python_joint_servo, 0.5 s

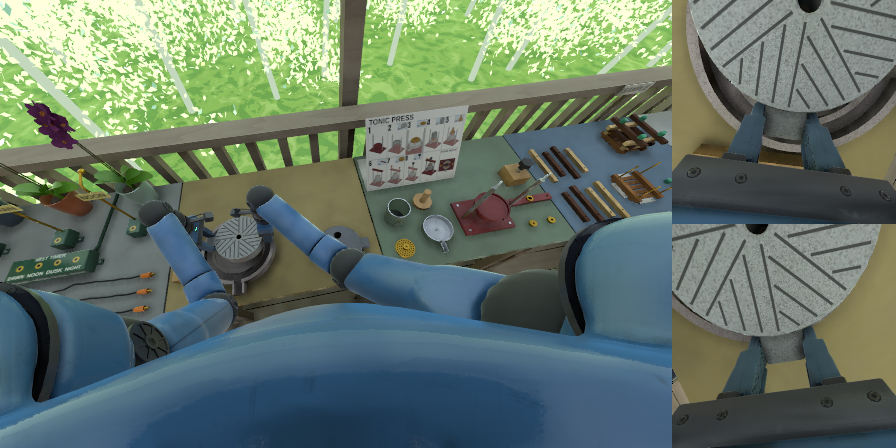R joints -45 32 64 7 -90 131, 465 206 846, -2 16 -99, 100 7 -1, 40. L joints 32 13 94 10 -112 65, 450 409 847, 1 -18 -98, -100 -7 0, 40. Torso joints 691. Base. Camera 96 -4 1597, 45 -5 -89, -11 -99 0
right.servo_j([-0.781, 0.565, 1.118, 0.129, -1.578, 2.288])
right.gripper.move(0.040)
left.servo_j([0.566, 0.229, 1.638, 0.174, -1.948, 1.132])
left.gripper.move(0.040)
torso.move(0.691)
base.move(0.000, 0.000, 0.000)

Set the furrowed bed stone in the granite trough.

right.servo_j([-0.836, 0.576, 1.100, 0.124, -1.556, 2.326])
right.gripper.move(0.000)
left.servo_j([0.639, 0.218, 1.656, 0.162, -1.960, 1.065])
left.gripper.move(0.030)
torso.move(0.692)
